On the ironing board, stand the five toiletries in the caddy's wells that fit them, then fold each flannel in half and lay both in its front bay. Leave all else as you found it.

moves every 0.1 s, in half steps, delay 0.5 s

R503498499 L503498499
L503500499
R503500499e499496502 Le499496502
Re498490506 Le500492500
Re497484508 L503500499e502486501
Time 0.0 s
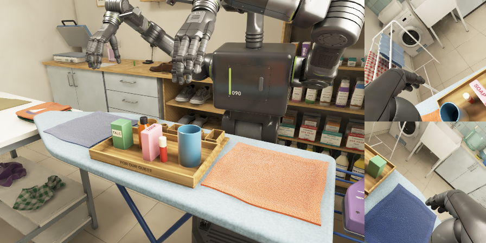C522 R431533479500600500456500410096t515488623i521606624m504606625r487607622l472604602e464512569 L502528396500600500544500590096t515512623i521394624m504394625r487393622l472396602e588501399

Re497480508 Le502484501
Re499476509 Le503482502
Re498472511 Le503478502
Re498468511 Le503474502
Re498466511 Le503474502
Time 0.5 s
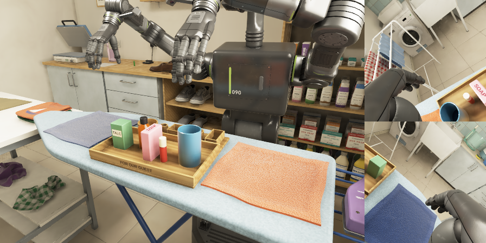C522 R431533479500600500456500410096t515488623i521606624m504606625r487607622l472604602e464511570 L502528396500600500544500590096t515512623i521394624m504394625r487393622l472396602e588500399

Re498466511 Le503476502
Re498464511 Le503474502
Re499460509 Le502472504
Re499460509 L503498499e501474503
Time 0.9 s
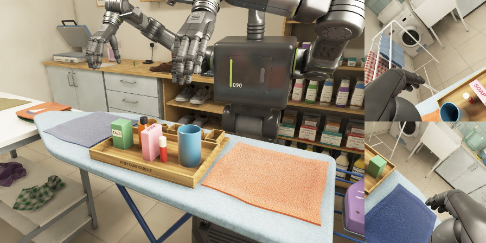C522 R431533479500600500456500410096t515488623i521606624m504606625r487607622l472604602e464505572 L502528396500600500544500590096t515512623i521394624m504394625r487393622l472396602e590496400

Re498464506 Le501476503
Re498470506 Le499478502
R503498499e500476504 Le499484502
Re501480503 Le499486502
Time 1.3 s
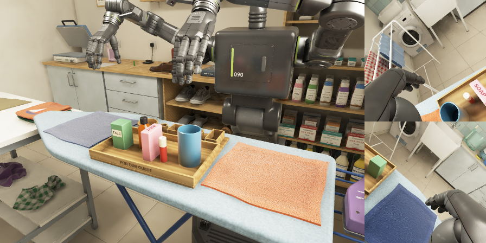C522 R431533479500600500456500410096t515488623i521606624m504606625r487607622l472604602e463498574 L502528396500600500544500590096t515512623i521394624m504394625r487393622l472396602e591490400

R501494498e501484503 L503496499e499490502
Le499492502
R503496499
hold
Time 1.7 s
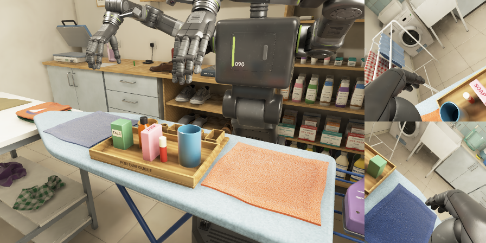C522 R431534479500600500456500410096t515488623i521606624m504606625r487607622l472604602e463491575 L502528396500600500544500590096t515512623i521394624m504394625r487393622l472396602e591486400

hold
hold
B500499500
B500493499
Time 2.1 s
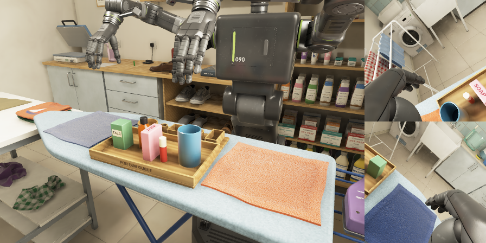C522 R431533479500600500456500410096t515488623i521606624m504606625r487607622l472604602e463489575 L502528396500600500544500590096t515512623i521394624m504394625r487393622l472396602e591485400

B500482496
B499470494
B499460492
B499454491
B499452491
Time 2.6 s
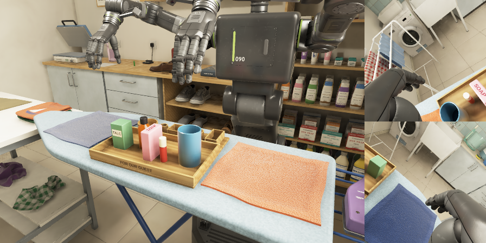C522 R431533479500600500456500410096t515488623i521606624m504606625r487607622l472604602e462489576 L502528396500600500544500590096t515512623i521394624m504394625r487393622l472396602e590485401

B499454491
B499460492
L509498496 B499471494
B500482497
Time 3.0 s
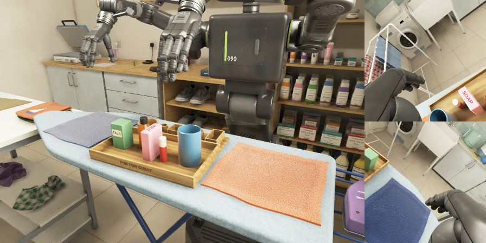C522 R418533488500600500454500411096t515488623i521606624m504606625r487607622l472604602e449489586 L488528404500600500546500589096t515512623i521394624m504394625r487393622l472396602e573485408

hold
hold
hold
hold
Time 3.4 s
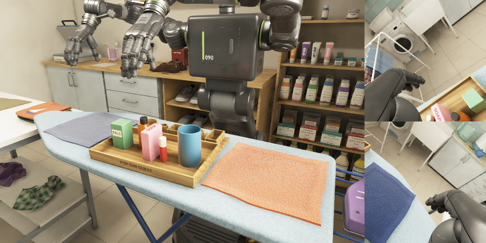C522 R400534502501600500452500412096t515488623i521606624m504606625r487607622l472604602e436489597 L467528416501600500548500588096t515512623i521394624m504394625r487393622l472396602e556485416

hold
hold
hold
hold
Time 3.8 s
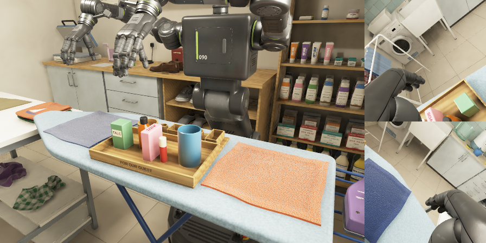C522 R399533503500600500452500413096t515488623i521606624m504606625r487607622l472604602e435489598 L466528416500600500548500588096t515512623i521394624m504394625r487393622l472396602e555485416

hold
hold
hold
hold
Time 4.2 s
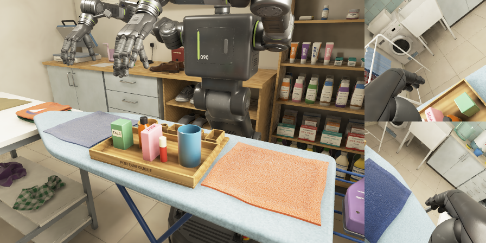C522 R398533503501600500451500413096t515488623i521606624m504606625r487607622l472604602e435489598 L465528417500600500549500587096t515512623i521394624m504394625r487393622l472396602e554485417

Rr500497501
Ri501500500m501500500r500476499l501488505
Ri502500500m502500500r501442481l505457504
Ri502500500r502442455l507438480
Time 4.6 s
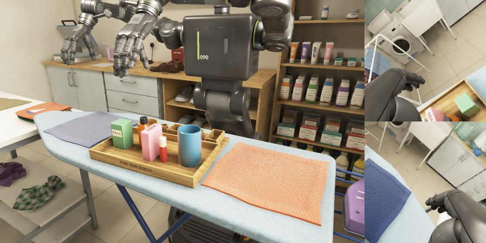C522 R398533503500600500452500413096t515488623i521606624m504606625r487607622l472604602e435489598 L465528417500600500548500587096t515512623i521394624m504394625r487393622l472396602e554485417

Rr503465451l505452456
Rl502481459
Rl500499478
Rr500500495l501501493
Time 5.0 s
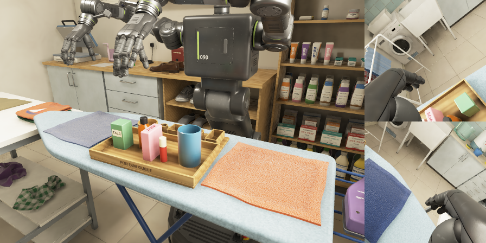C522 R398533503500600500451500413096t515488623i522605624m505606625r487588622l473595606e435489598 L465528417500600500548500587096t515512623i521394624m504394625r487393622l472396602e554485417

Rr500501496l501501496
Rl501500498 Lr500504501
Rl500500499 Li501500500m501500500r500524499l501512505
Li502500500m502500500r501557481l504543504
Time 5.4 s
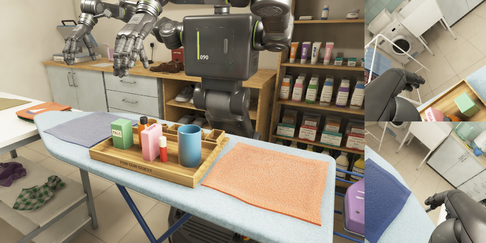C522 R398533503500600500451500413096t515488623i523606624m506606625r490539571l478538565e435489598 L465528417500600500548500587096t515512623i521394624m504394625r487393622l472396602e554485417

Li502500500r502558455l507562480
Lr503535451l505547455
Lr501509469l502519458
Ll500501480
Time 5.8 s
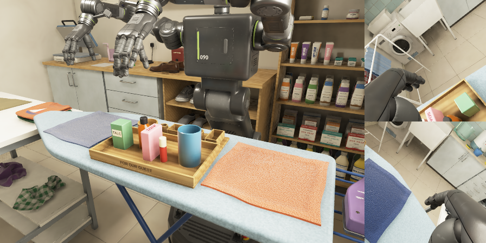C522 R398533503500600500451500413096t515488623i523606624m506606625r490540567l479539560e435489598 L465528417500600500548500587096t515512623i521394624m504394625r488397622l472396603e554485417

Lr500500495l501499493
R502500497t500504501i500493501m500496500 L504502497t500496501i500507501m500504500r500500496
R502510488t500509501i500488501m500491500 L507510492t500491501i500508501m500509500
R500524475498502499500t500511501i500486500m500488500 L513526485t500492501i501507500m500505500l500500499
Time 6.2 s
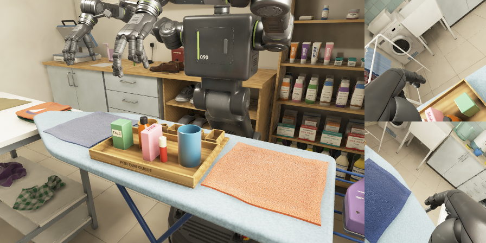C522 R398533503500600500451500413096t515488623i523606624m506606625r490540566l479539560e435489598 L465528417500600500548500587096t515512623i523394624m506394625r490460575l478462573e554485417

R499546453495504497500t500513500i501488500m500488500 L523550472500498500500t500495500m500505500
R498566435493504496500t500512500i501488500m500488500 L530570459t500494501i500503501m500503500
R496580422492504498500t500512500i500494500m500488500 L536586449500496500500t500499500i500500501
R495584419492506498500t500506500i500495500m501494500 L538590448e537546475
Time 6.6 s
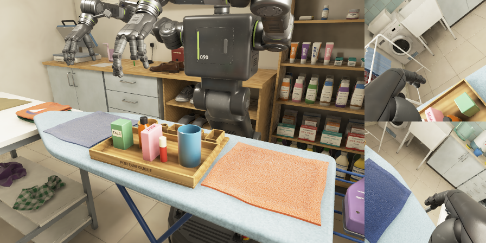C522 R398533503500600500451500413096t515490624i523600625m506604625r490540566l479539560e434489597 L465528417500600500548500587096t515510624i523399625m506396625r490460567l479461560e555485416

R496580422492506498500t500505500i500497500m501495500 L536586452e535542478
R499570433494506499500t500501500i500499500m500499500 L533572459500498500500i500500499
R500548452496504500500t500512499i499494500m500493499r500500498l500501499 L525550473
R500530472t500502500i500499500m500498500r500500499l500501500 L516532484
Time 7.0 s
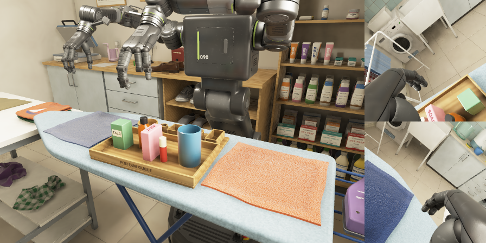C522 R397544493502600496450498414065t515506624i524584625m506588625r490540566l479539560e425495590 L470539411500600500548500588082t515501625i524405626m506403625r490460566l479461560e560492412

R501512489498502499500 L507512495
R504502497r500500501l500500501
hold
hold
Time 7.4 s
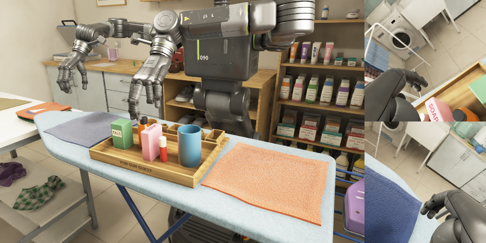C522 R396559478504600492446495416054t515512624i524581625m506582625r490540566l479539560e416509580 L476556401500600500546500589083t515502624i524404626m506403625r490460566l479461560e566500408

hold
hold
hold
R503494502 L504496500
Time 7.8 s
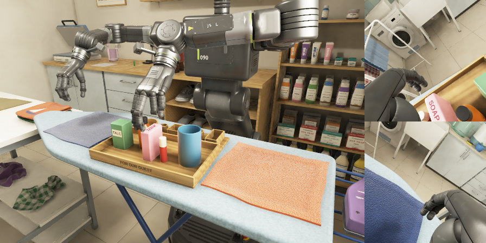C522 R396562475505599491445495416050t515514624i524579625m507580625r490540566l479540560e416511578 L477559400500600500546500589083t515502624i524404625m506403625r490460566l479461560e567501408

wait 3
L502506501499498502500t500497500i500504500m500504500
L502516501t500496501i500503501m500502500
L502534501t500491501i500506501m500504500r500499498l500500498
L502544501500498500500t500496500i500504500m500504500r500499500l501500500e491520500
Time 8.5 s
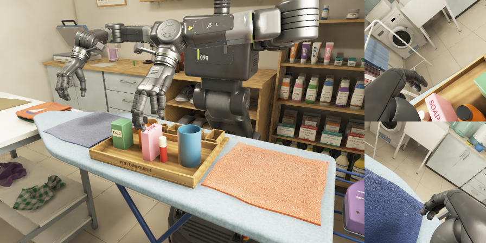C522 R396562476505599491445495416051t515514624i524579625m507580625r490540566l478539560e416510579 L478558400500600500546500589083t515502624i524404625m506403625r490460566l479461560e567501408

L502540501m501505500r500500501l500500501e493514501
L500526500t499499499i500503500m501505500
L502512501t499497500i500505500m500505500
Lt500496500m500505500
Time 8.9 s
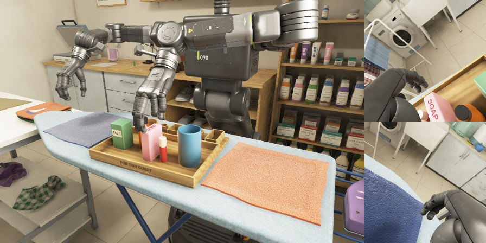C522 R396562476505599491445495416051t515514624i524579625m507580625r490540566l478539560e416510579 L477562400500600500545501589075t516497625i524408626m506406625r490460565l478461559e567503408

Lt500496500i500504500m500505500
Lt500499500i500501500m500501500
Lt500494500i500503500m500502500r500500499l501500499
Lt501487500i499505500m500505499r500500497l501500497
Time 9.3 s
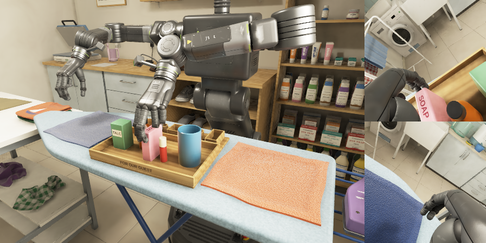C522 R396562476505599491445495416051t515514624i524579625m507580625r490540566l478539560e416510579 L477568400500600500544500590066t515494624i524413626m507413625r490460566l478461560e566506408

Lt501485499i499506500m500506499
Li499507500m500507499r500500497l501500497
Lt500486499i500509500m500508499r500500497l501499497
L502490501r500500497
L502478501r500500497l500500498
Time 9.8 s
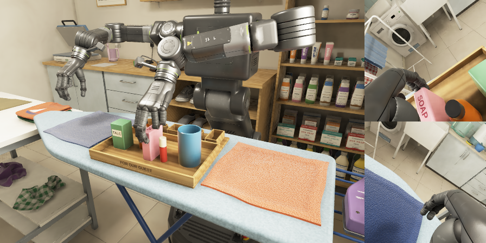C522 R396562476505599491445495416051t515514624i524579625m507580625r490540566l478539560e416510579 L477568400500600500544500590062t515492625i524415625m507415625r490460565l479461559e566506408

L508460511t501485499i499508499r500499497l500500498
L518446533
L537448560r500499498l500499498
L556468580e527472497
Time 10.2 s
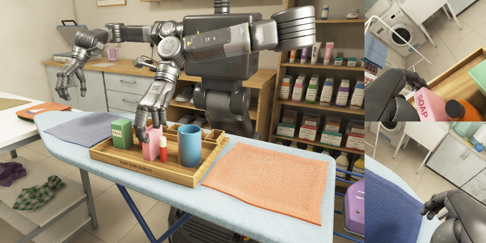C522 R396562476505599491445495416051t515514624i524579625m507580625r490540566l478539560e416510579 L477568400500600500544500590061t515492624i524416626m507415625r490460561l479460555e566506408

L578488578e541480496
L599498560r500499499l500499499e561488493
L615498537e585494493
L622500520e601498495
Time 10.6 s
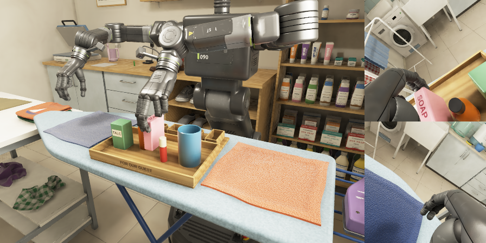C522 R396562475505599491445495416051t515514624i524579625m507580625r490540566l478539560e416510579 L480559406500600500544501590061t515492624i524416625m507415625r490459558l479460553e568501408

L619500512r499499499e610500500
R503498499 L611500510e606504507
L587506508e587510508
L554514505e552512506
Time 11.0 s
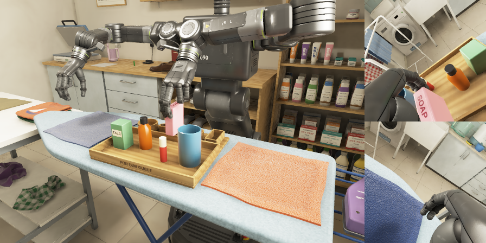C522 R396562476505599491445495416051t515514624i524579625m507580625r490540566l478539560e416510579 L498558419499600499544501590061t515492624i524416625m507415625r490458557l478459551e580498406

L526518503e521506503
Le507504499
L503500499
hold
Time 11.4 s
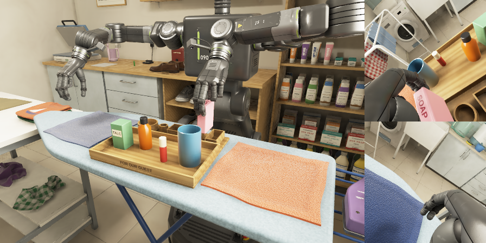C522 R396562475505599491445495416051t515514624i524579625m507580625r490540566l478539560e416510579 L519558421499600499544501590061t515492624i524416625m507415625r490458556l478458551e601499407

hold
hold
hold
L501498498
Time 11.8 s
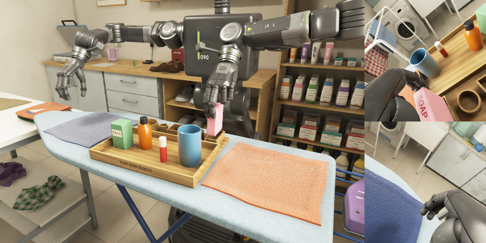C522 R396562476505599491445495416051t515514624i524579625m507580625r490540566l478539560e416510579 L522560421500600500544501590061t515492624i524416625m507415625r490458556l478458551e604500408

L501500498
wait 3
L503502495
L502504492501500498500
L503508495
L501514498
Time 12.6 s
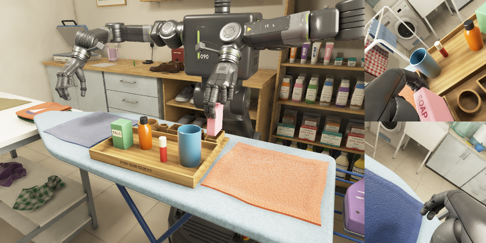C522 R396562476505599491445495416051t515514624i524579625m507580625r490540566l478539560e416510579 L522561421500600500544500590061t515492624i524416625m507415625r490458556l478458551e603501408

L503522499
L503526499
L503522499
L502516501
L503508499
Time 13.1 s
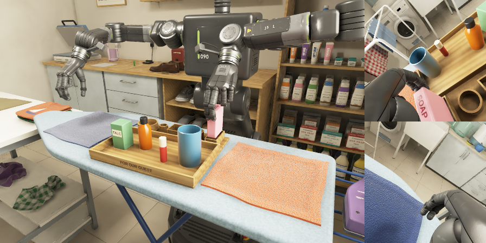C522 R396562476505599491445495416051t515514624i524579625m507580625r490540566l478539560e416510579 L522563421501600500544500590061t515492624i524416625m507415625r490458556l478458551e603502407

hold
hold
hold
L503500499t500493500i500504500m499504500
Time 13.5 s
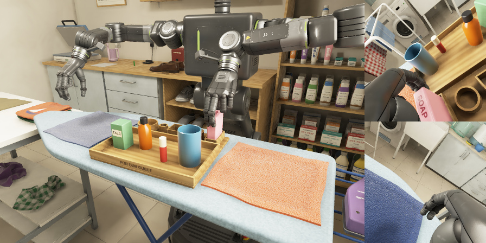C522 R396562476505599491445495416051t515514624i524579625m507580625r490540566l478539560e416510579 L522567421501600500544500590061t515492624i524416625m507415625r490458556l478458551e603505407

L503502499t500499500i500501500m500501500
Lt500501500i500499500m500499500
L500498500t500501500i500498500m500498500
L500486500t500501500i500497500m500497500
L503472499t500502500i500497500m500497500
Re500502500 L503446499t500506500i500494500m500494500r500500503l500501501e508462507
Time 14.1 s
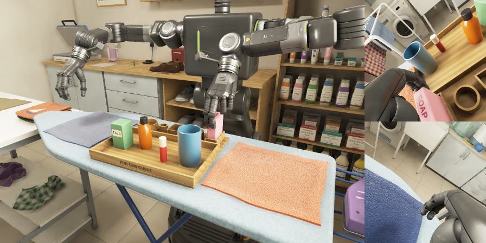C522 R396562476505599491445495416051t515514624i524579625m507580625r490540566l478539560e416510579 L522568420501600500544500590063t515493624i524415625m506415626r490458556l478458551e603505407

L500422496t500505500r500501504l501502505
L490414481r501503504l500501504
L477422459r500501505l500501503
L458452433r500501505l500500502
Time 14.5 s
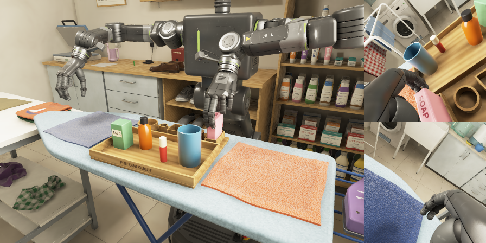C522 R396562476505599491445495416051t515514624i524579625m507580625r490540566l478539560e416510579 L522566421501600500544500590068t515495624i524412625m507412625r490458556l478458551e603504407

L443480413r500499503e473498494
L439498404501502503500r500500502l501500502e467506493
L438504406r500500502e463504493
L448516418l500500502e461512492
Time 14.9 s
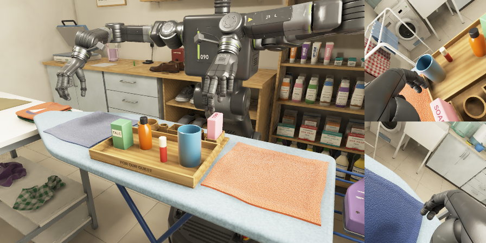C522 R396562476505599491445495416051t515514624i524579625m507580625r490540566l478539560e416510579 L520551417501600500544500590077t515500624i524408625m507407625r490460561l478460555e604495409

L460532436l500500502
L479538463
L493534487
L501520498
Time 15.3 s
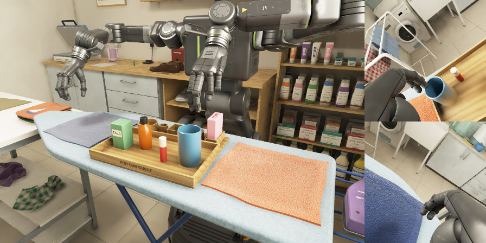C522 R396562475505599491445495416051t515514624i524579625m507580625r490540566l478539560e416510579 L508548399500600501545499589077t515500624i524408625m507407625r490460565l479461558e598495408

hold
hold
hold
hold
